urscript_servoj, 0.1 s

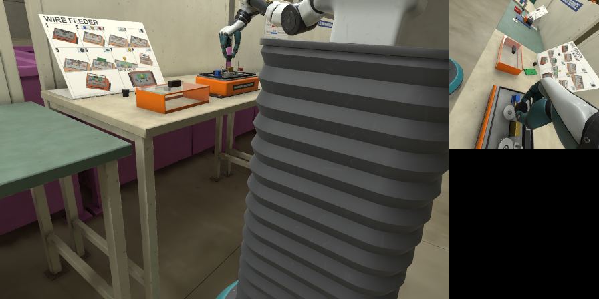R joints 53 26 57 55 -105 -73, 570 -363 1011, 0 0 -100, 34 94 0, 11, tips 15 29 124, 15 65 125, 7 45 63, -10 43 56, -22 42 51. Torso joints 417. Base. Camera -158 619 1089, 55 -74 -38, -79 -61 6
servoj([0.9291, 0.4604, 1.0033, 0.9634, -1.8314, -1.2655])
rq_move(227)
set_thumb([0.015, 0.029, 0.124])
set_index([0.015, 0.065, 0.125])
set_middle([0.007, 0.045, 0.063])
set_ring([-0.010, 0.043, 0.056])
set_little([-0.022, 0.042, 0.051])
set_torso([0.417])
set_base([0.000, 0.000, 0.0000])

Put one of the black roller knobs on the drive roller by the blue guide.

servoj([0.9020, 0.4565, 0.9978, 0.9574, -1.8003, -1.2887])
rq_move(255)
set_thumb([0.016, 0.045, 0.119])
set_index([0.017, 0.050, 0.121])
set_middle([0.007, 0.044, 0.064])
set_little([-0.021, 0.041, 0.051])
set_base([0.000, 0.000, -0.0002])
